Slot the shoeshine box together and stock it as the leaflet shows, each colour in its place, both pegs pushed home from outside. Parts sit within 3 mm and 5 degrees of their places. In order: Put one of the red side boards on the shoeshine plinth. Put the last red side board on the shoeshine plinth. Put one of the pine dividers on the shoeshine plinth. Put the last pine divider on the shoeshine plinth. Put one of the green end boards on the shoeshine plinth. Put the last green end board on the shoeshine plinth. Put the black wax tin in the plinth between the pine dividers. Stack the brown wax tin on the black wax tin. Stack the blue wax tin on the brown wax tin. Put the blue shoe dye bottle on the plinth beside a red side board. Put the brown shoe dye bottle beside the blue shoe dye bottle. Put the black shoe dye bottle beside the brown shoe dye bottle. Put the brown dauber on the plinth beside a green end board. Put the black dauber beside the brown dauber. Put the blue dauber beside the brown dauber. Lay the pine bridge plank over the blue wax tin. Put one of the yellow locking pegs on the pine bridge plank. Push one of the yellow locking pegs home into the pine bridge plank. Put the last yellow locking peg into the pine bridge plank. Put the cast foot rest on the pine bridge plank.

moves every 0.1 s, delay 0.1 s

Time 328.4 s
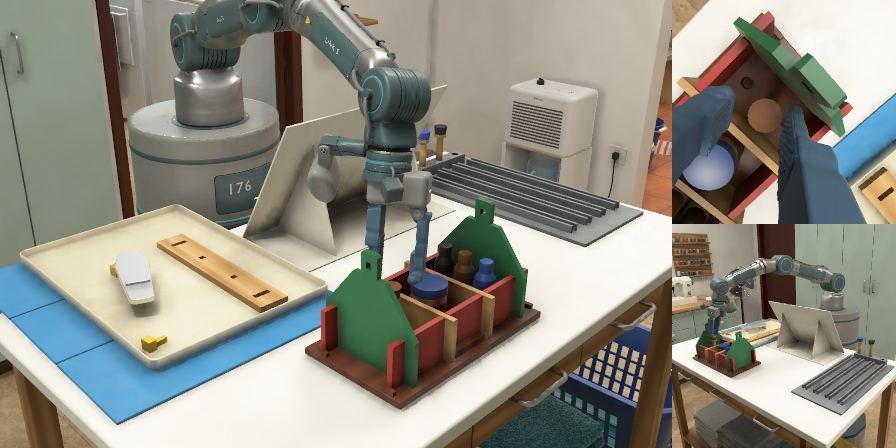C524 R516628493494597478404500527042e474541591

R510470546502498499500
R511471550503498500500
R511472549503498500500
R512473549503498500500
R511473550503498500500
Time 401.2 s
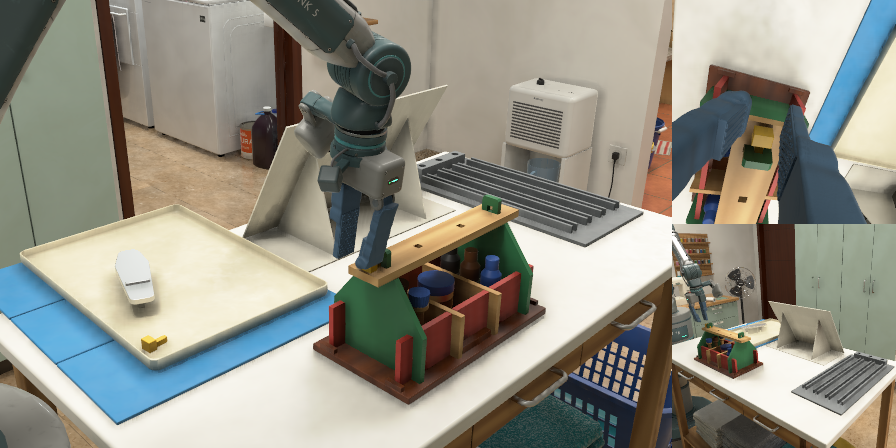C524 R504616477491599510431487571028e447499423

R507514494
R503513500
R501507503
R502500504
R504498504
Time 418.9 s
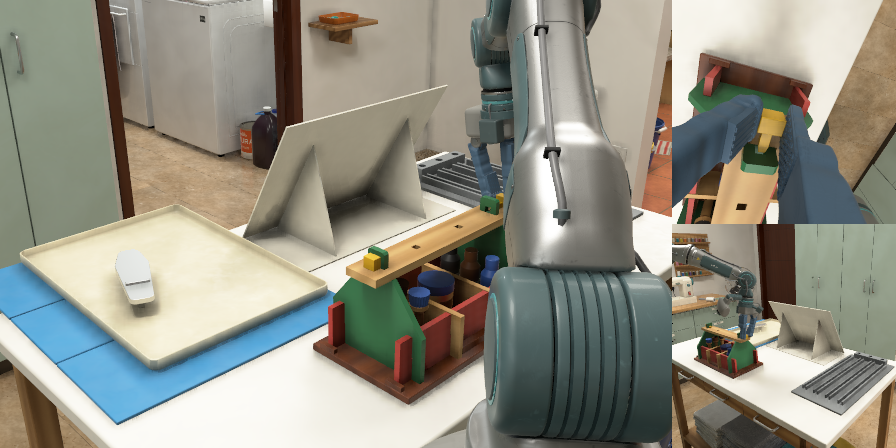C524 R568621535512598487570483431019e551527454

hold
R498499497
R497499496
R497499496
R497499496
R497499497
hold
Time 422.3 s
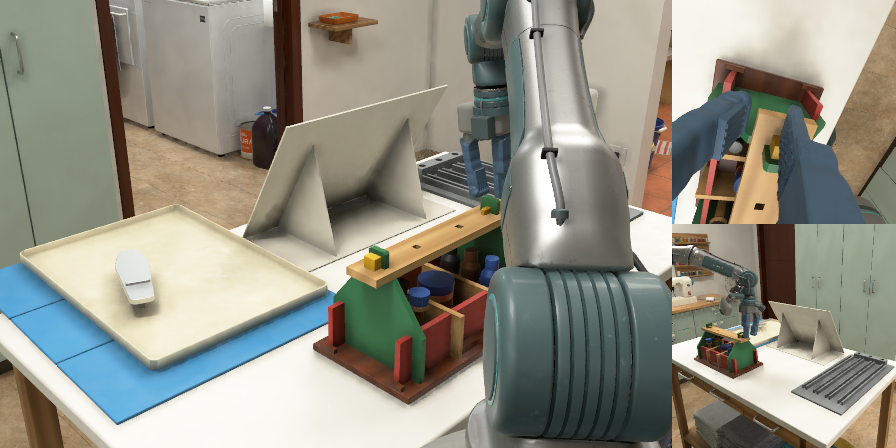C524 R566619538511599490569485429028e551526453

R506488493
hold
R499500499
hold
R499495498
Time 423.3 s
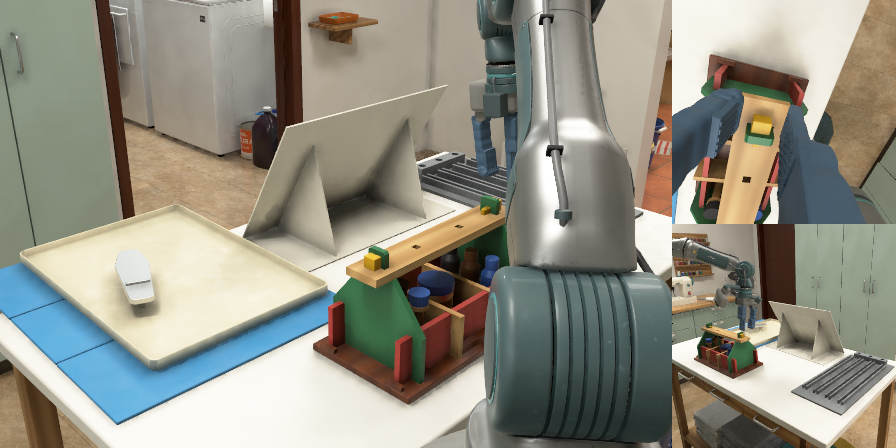C524 R567607535510599490566486426057e551519449

R469492477501518500500
R467498475500519501500
R468501475500519501500
R468501475500519500500
R467501475501520500500
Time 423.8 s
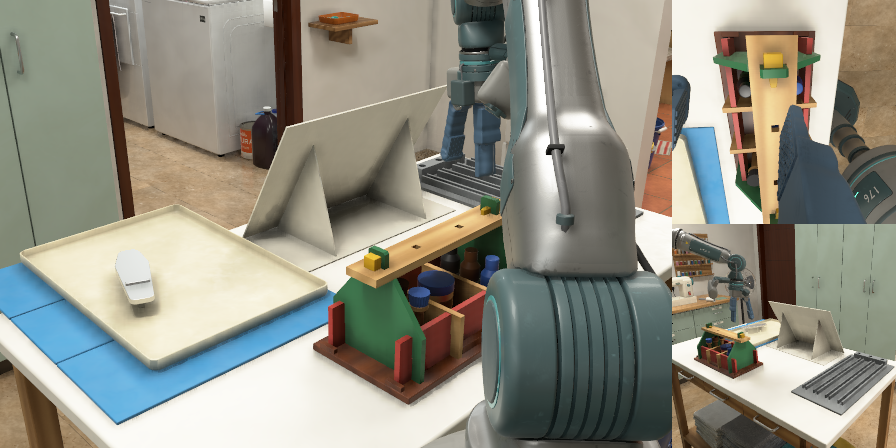C524 R551605523506599488538487409072e544509440

R467500475501520501500
R468500475500519501500
R468500475500519501500
R467501475500519500500
R468501475501519500500
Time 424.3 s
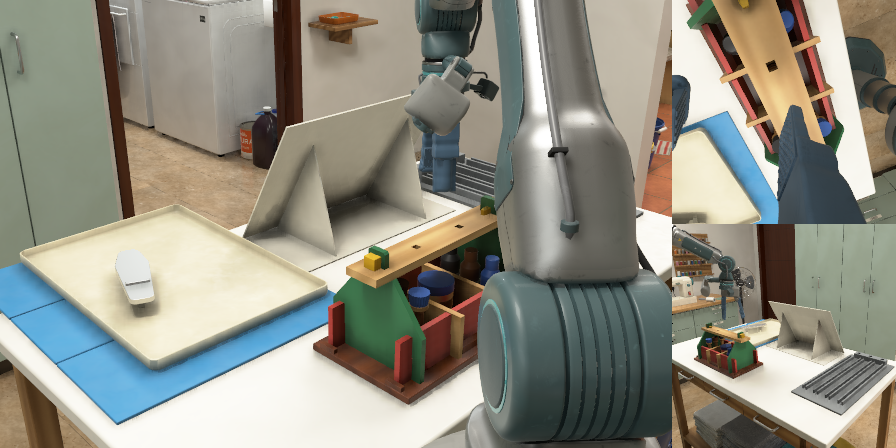C524 R534606510501599488503488401072e538501431

R467501476501519501500
R468501476500519501500
R468501476500519500500
R468501476501519500500
R468501475501519500500
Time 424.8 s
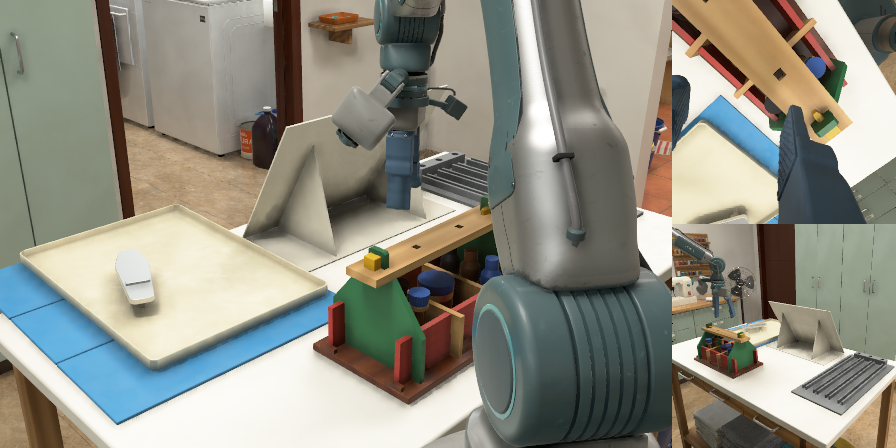C524 R515608496497600491464490407072e533495422

R469500475500519500500
R469501476500519500500
R468501476501520500500
R468501476501520500500
R469500476501519500500
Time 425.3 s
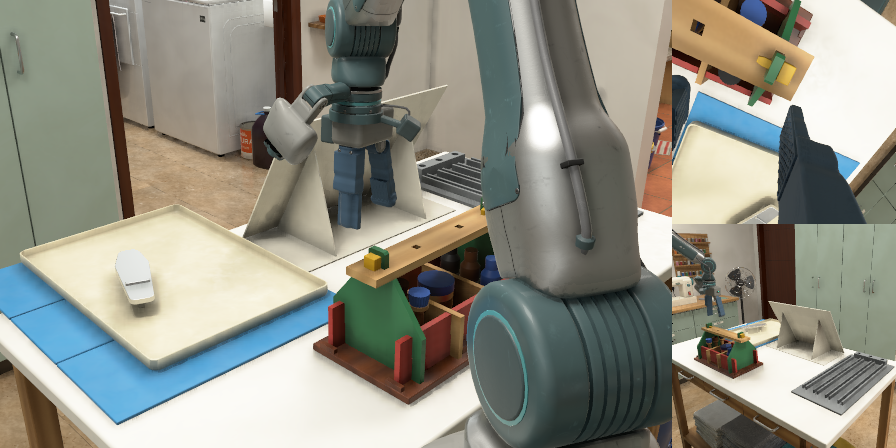C524 R500609485495600493436492424072e527491413

R469501476500519500500
R469501476500519501500
R469502476501519500500
R470501476501519500500
R473500479500517500500
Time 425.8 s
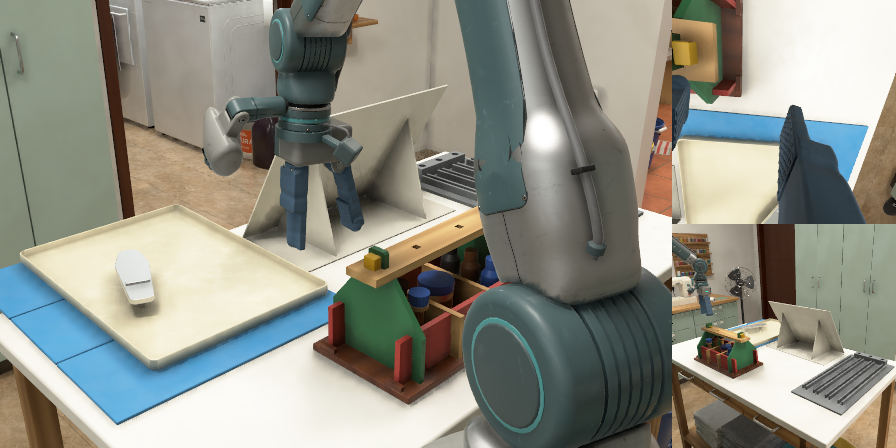C524 R483610472494600496413493451072e522489406

R479500483500513500500
R487500489500509501500
R495499495500504501500
hold
hold
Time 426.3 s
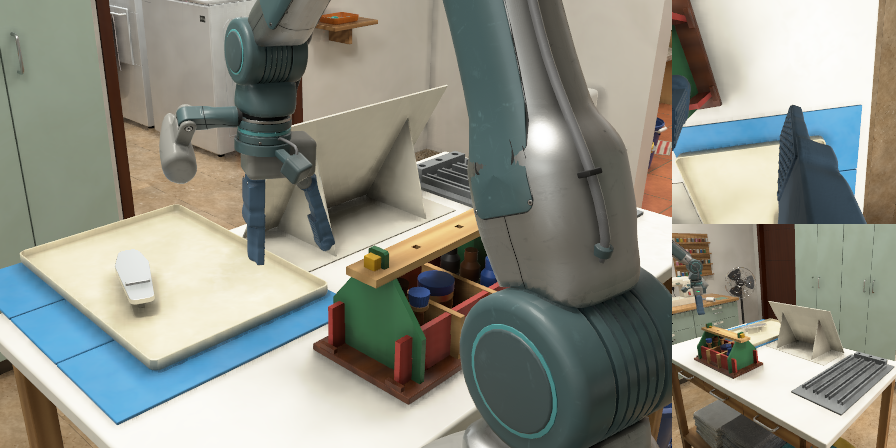C524 R475610466494600498406493467072e520489404

hold
hold
hold
R503499499
hold
hold
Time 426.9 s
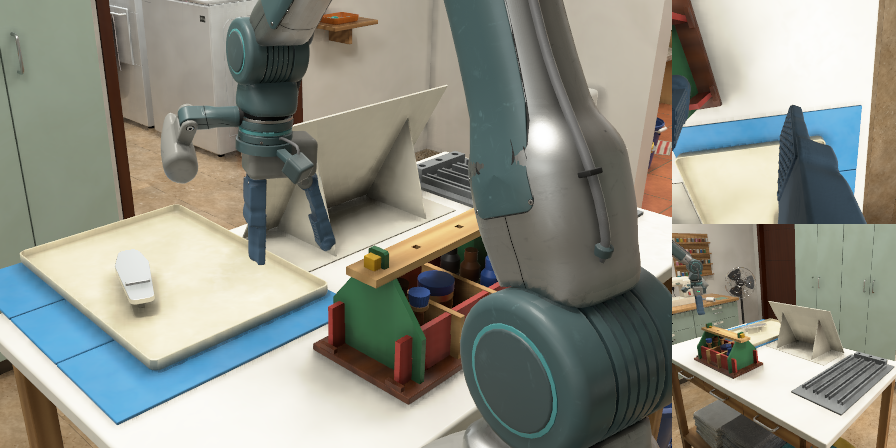C524 R476610466493600497406493467072e520489404

R501499500
hold
R501499499
B497503496
B492510488
B486519478
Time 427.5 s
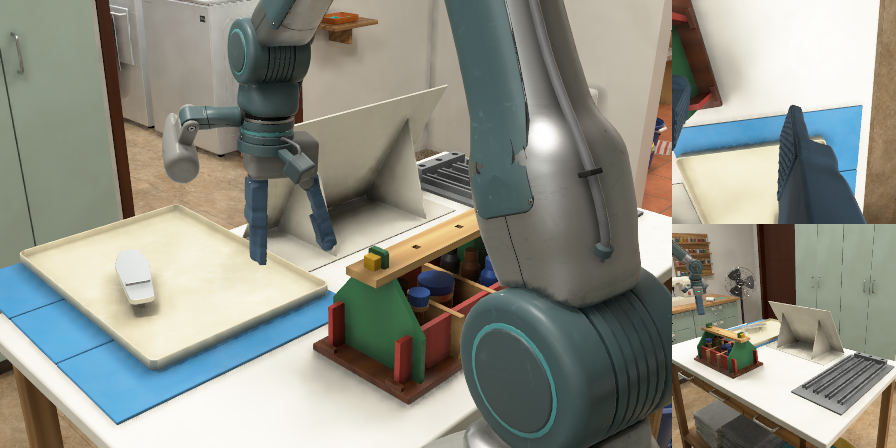C524 R476611466493600497406493468072e520489402

B480528468
B474535459
B469541452
B466547446
B464552441
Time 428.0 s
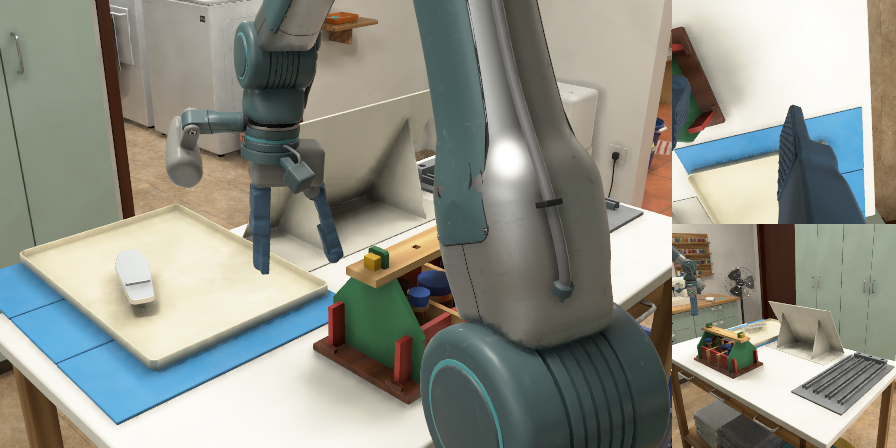C524 R478610458493600498402493481072e511489387

B462555437
B460557436
B460557436
B461556437
B462553439
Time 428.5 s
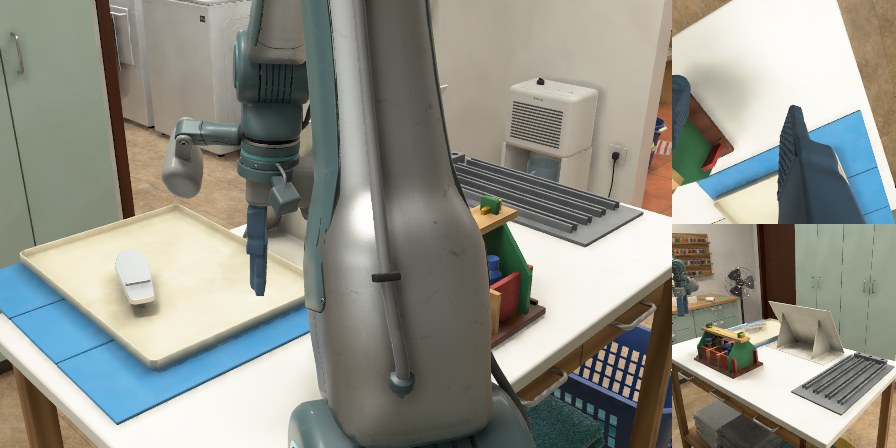C524 R477610444493600500400493504072e494489368

B465549443
B469544449
B473537457
B477530465
B483523474
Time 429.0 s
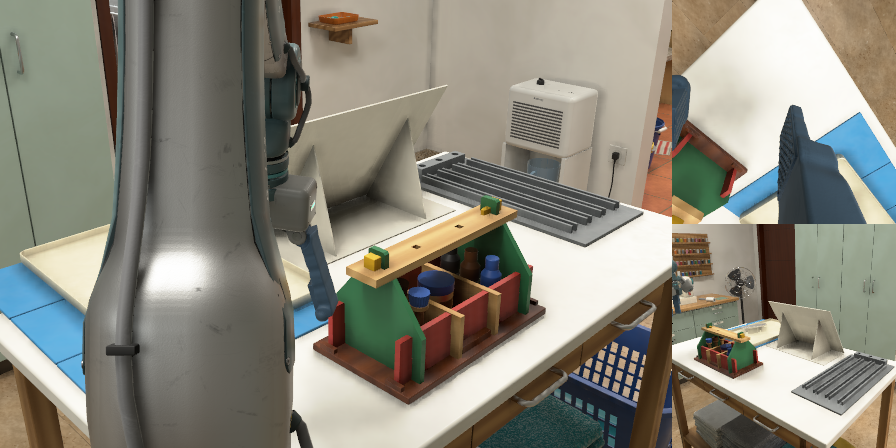C524 R475610434493600501403493523072e478489356

B489514483
B496506492
B500507493
B503516485
B506528473
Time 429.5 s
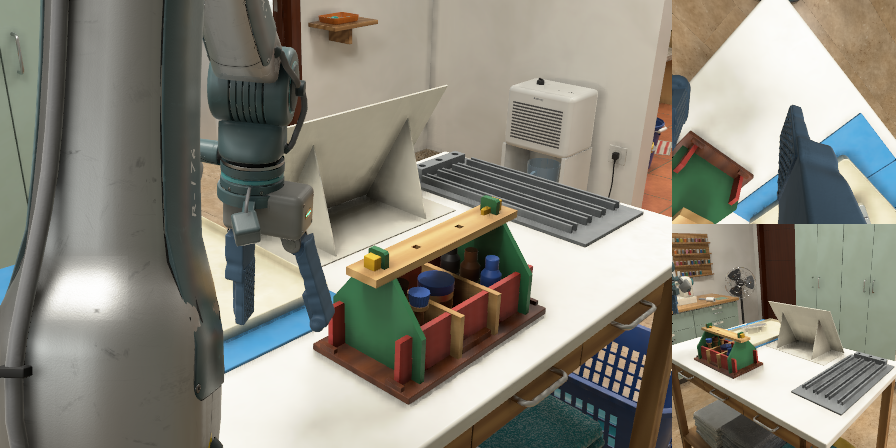C524 R475610432493600502404492528072e474489356

B508538463
B510547453
B512555445
B514561440
B515564437
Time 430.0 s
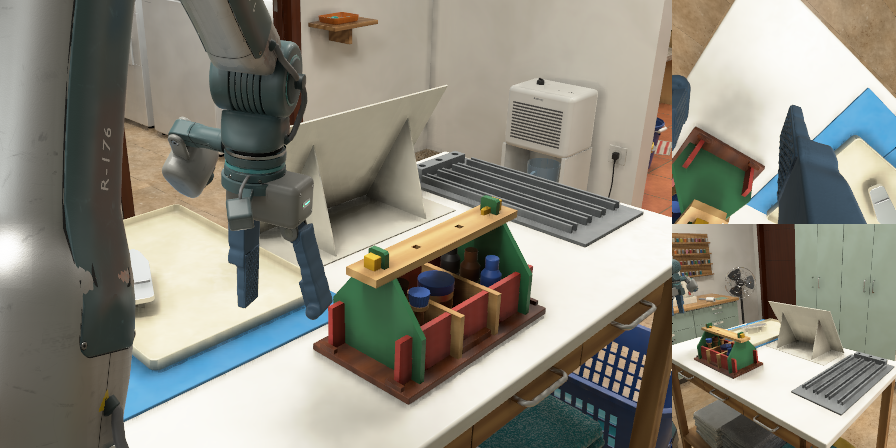C524 R475610443493600503410493544072e461489369

B515565436
B515564437
B514561440
B512556445
B510548453
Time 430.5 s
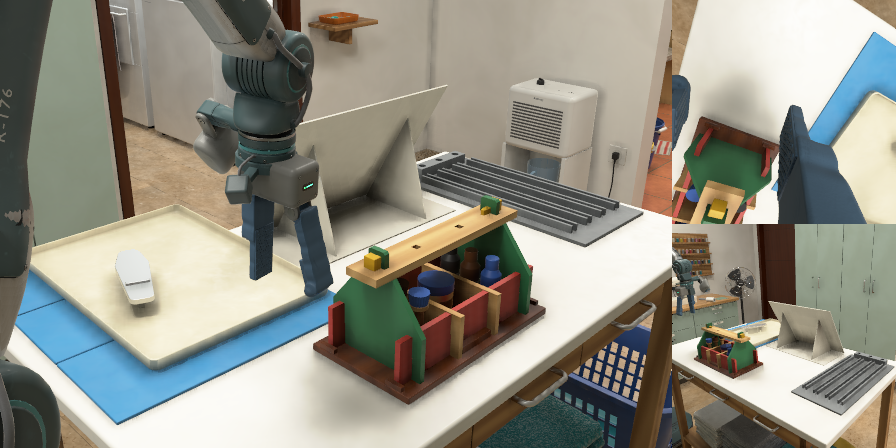C524 R478611460494600504424493564072e448489389

B508538462
B506528472
B503516484
hold
hold
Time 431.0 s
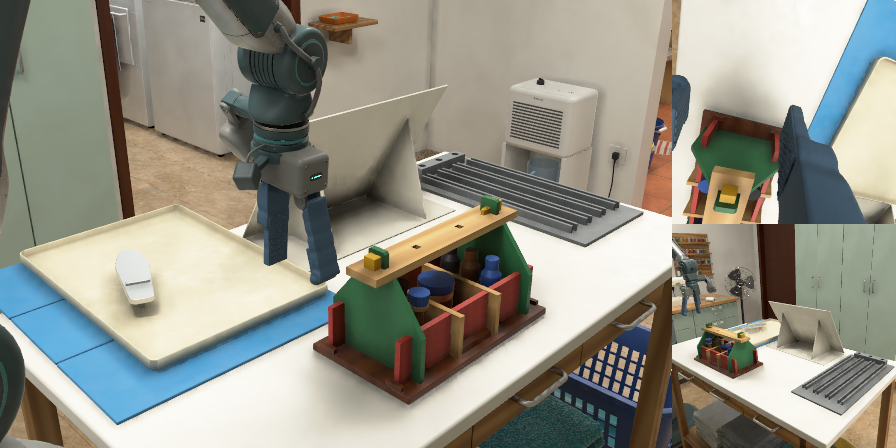C524 R481611465495600505430493571072e444489397

hold
hold
R494502507500505500500
R488505515500511500500
R483507522500515499500
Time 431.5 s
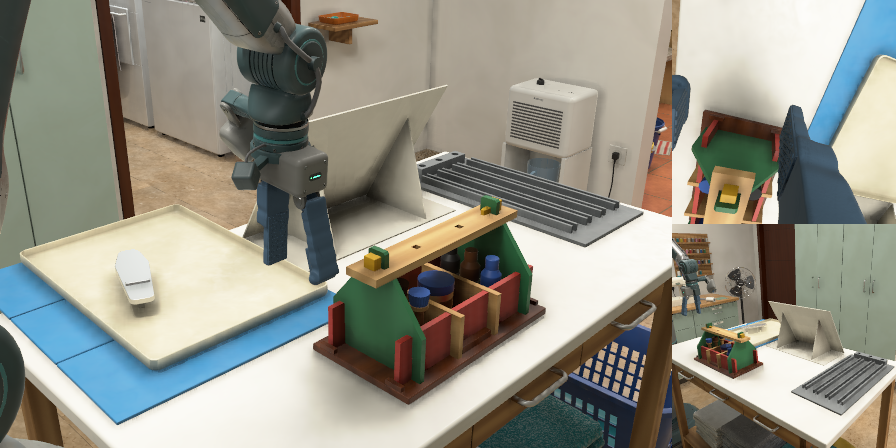C524 R479611467495600505433493574072e443490400

R481508526499518499500
R479509527499520499500
R479510528500520499500
R479509527501519500500
R480508527500519500500
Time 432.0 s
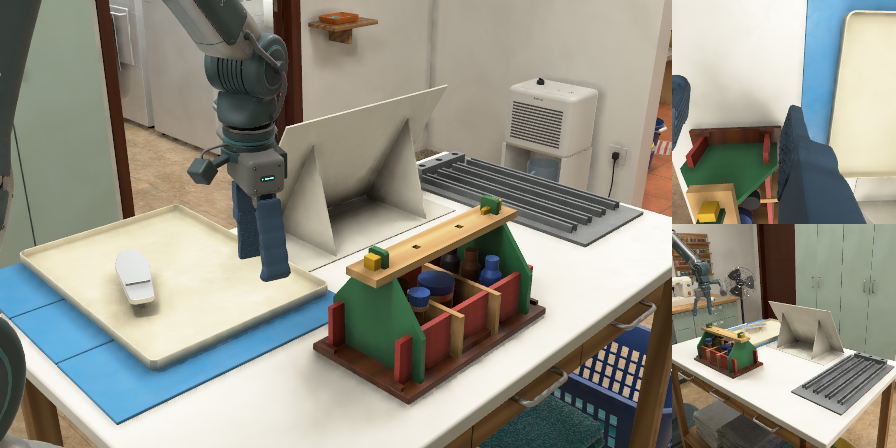C524 R469616481498600505463495593072e441494410

R480509527500519500500
R479510527500519499500
R479509527500520499500
R479508527500520500500
R480509527500519500500
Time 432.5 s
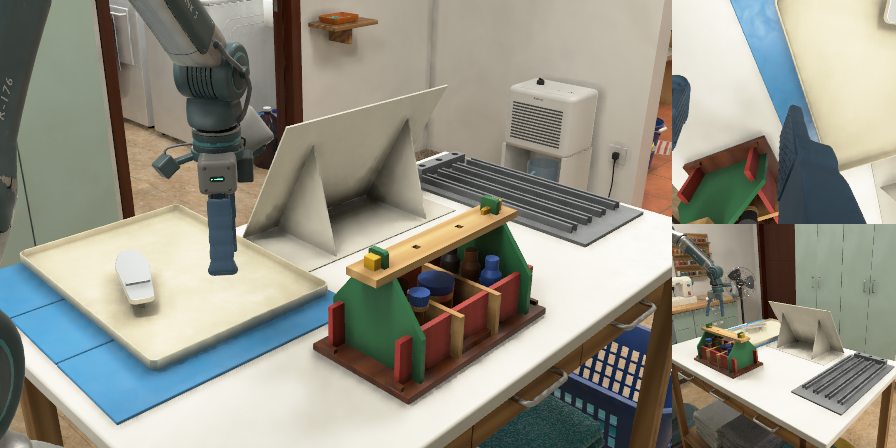C524 R458622497500600504498496600072e437501422

R480509527500519500500
R479509527500519500500
R479509527501519500500
R479509527501519500500
R479509527500520500500
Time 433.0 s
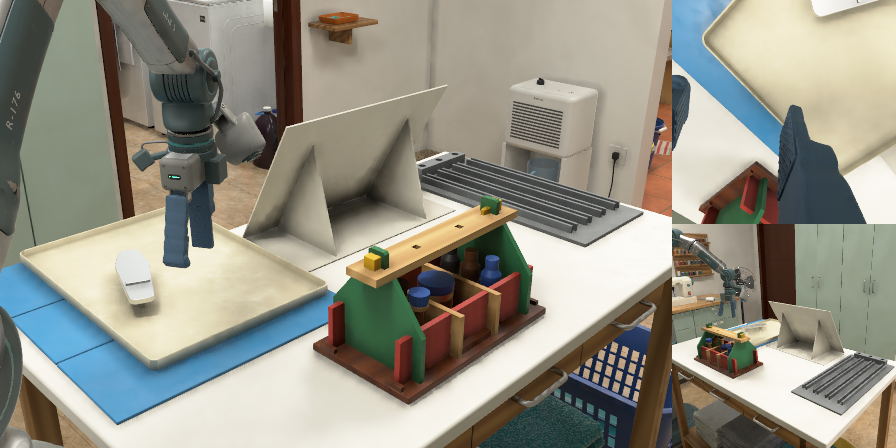C524 R445628513501600503537497593072e433510434

R479509527500520500500
R480509527500519500500
R480509527500519500500
R480509527500519500500
R479509527501519501500
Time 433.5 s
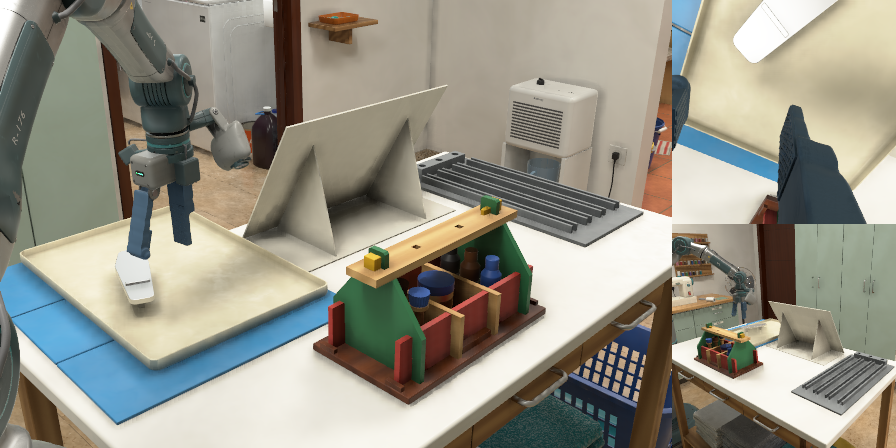C524 R435633527502600501565499576072e427523445

R479509527501519501500
R479509527500519500500
R479509527500519500500
R480511526500518500500
R482513523501517501500
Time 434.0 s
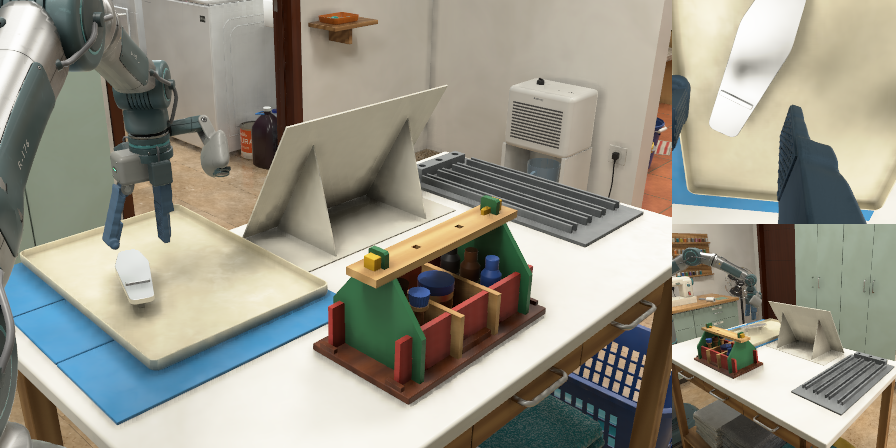C524 R424639542501600499588500548072e422540455

R488519515501512501500
R494521507501506500500
R498514501
R499503499
hold
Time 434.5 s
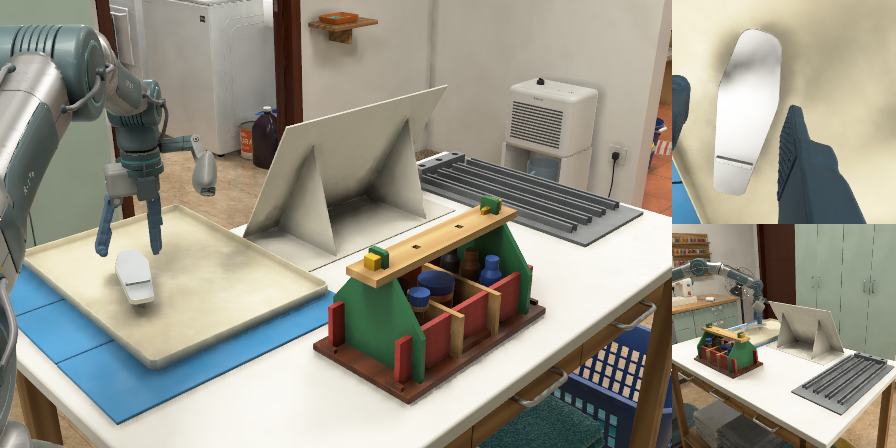C524 R419648548500600500594500534072e420550459

hold
R499503498
R498508497
R498517497
R499522498
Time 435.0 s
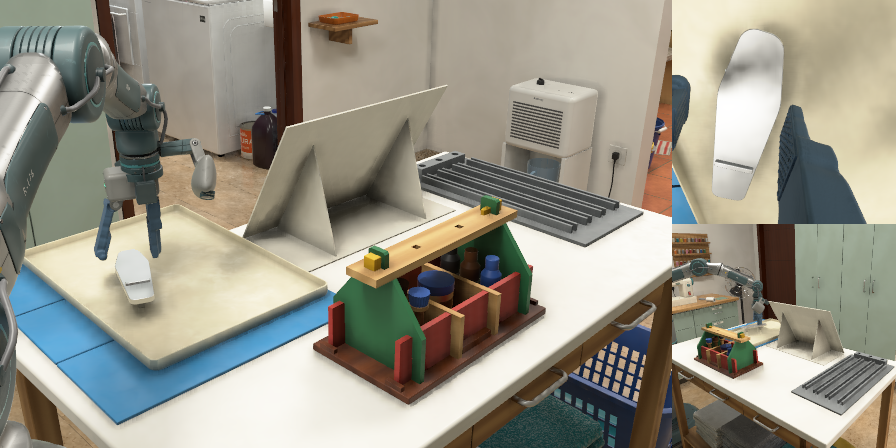C524 R419650548500600500594500535072e420552460

R498519497500500501500
R497510497
R498502497
hold
hold
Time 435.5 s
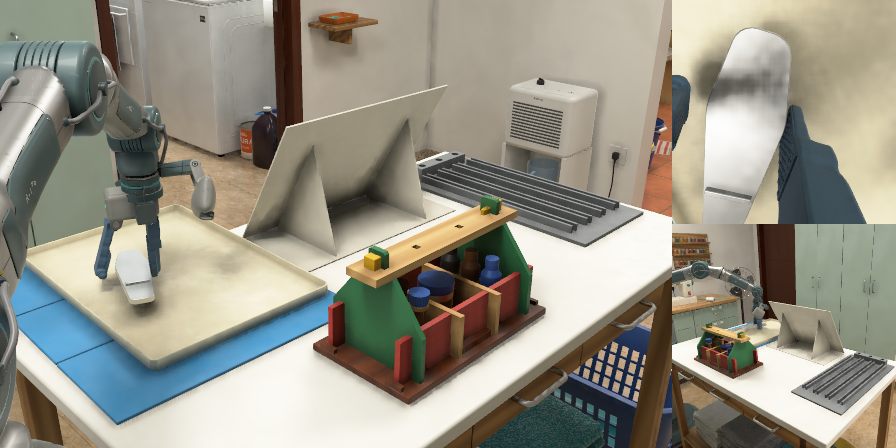C524 R418657548500600500594501535072e420555460

R500499499500500500460
R500498499500500500460
R500498498501500500460
R500498498501500500460
R500498498500500500490
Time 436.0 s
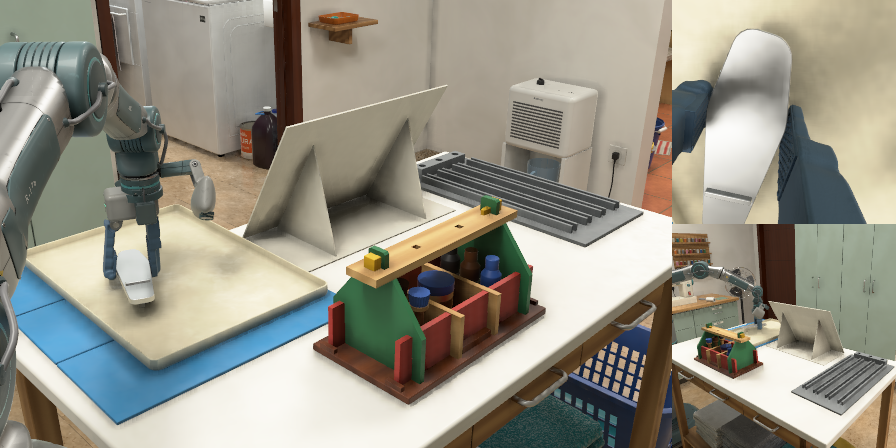C524 R418658548500600500594500535057e420554460

R500498499500500500490
R500496499500500500490
R500488498
R501476497500499500500
R509465493500495500500
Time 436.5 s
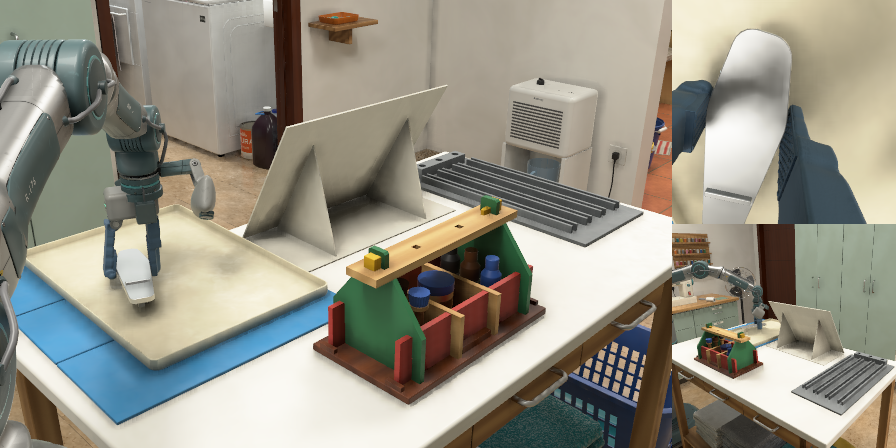C524 R418655548500600500594500535057e420551459

R519460487500490500500
R529462481500485500500
R534465478499482500500
R537467477499481500500
R538468477499481500500
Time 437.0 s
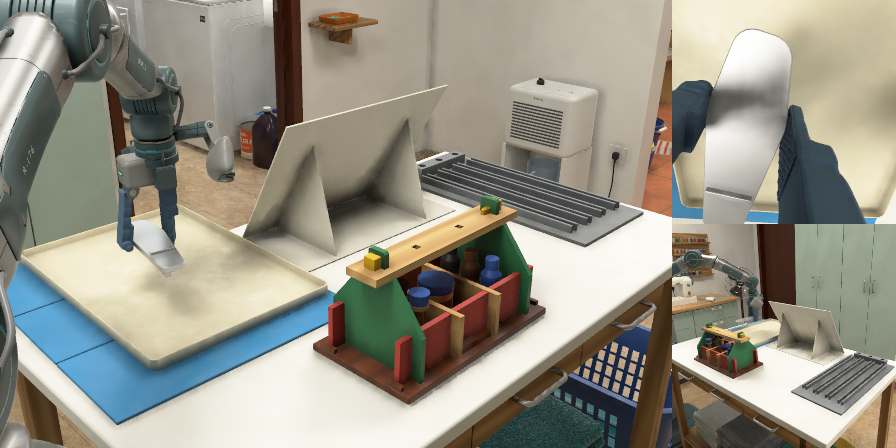C524 R431637540500600501582500557057e428532451

R538468476499481500500
R538469476499481500500
R538469477499481500500
R538470477499481500500
R539471477499481500500
